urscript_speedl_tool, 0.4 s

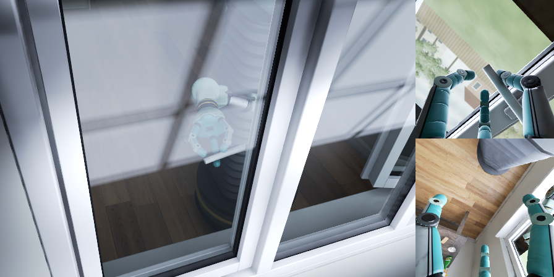R -15 432 1337, 0 100 0, 36 0 -93, 142, tips 0 -82 147, 71 41 147, -71 41 147. L 68 647 734, 11 10 -99, 27 95 12, 43, tips 0 32 147, 25 -14 146, -24 -14 147. Camera 1722, 5 63 77, 100 -8 0

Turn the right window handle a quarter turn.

speedl(in_tool([0.003, 0.004, -0.001, 0.00, 0.00, 0.00]), a=5) # right
rq_move(0) # right
set_thumb([0.000, 0.000, 0.000]) # right
set_index([0.000, 0.000, 0.000]) # right
set_middle([0.000, 0.000, 0.000]) # right
speedl(in_tool([-0.011, 0.010, 0.017, 0.07, -0.01, -0.26]), a=5) # left
rq_move(215) # left
set_thumb([0.000, 0.000, 0.000]) # left
set_index([0.000, 0.000, 0.000]) # left
set_middle([0.000, 0.000, 0.000]) # left
